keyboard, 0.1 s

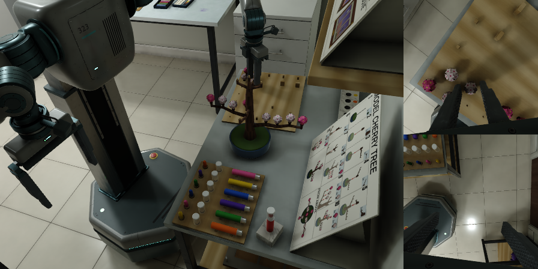R -372 581 464, 0 100 0, -56 0 -83, 128. L 124 828 1125, 0 100 1, 45 1 -89, 38. Camera 868, -8 71 70, 99 11 0

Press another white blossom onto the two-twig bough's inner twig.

L> s1
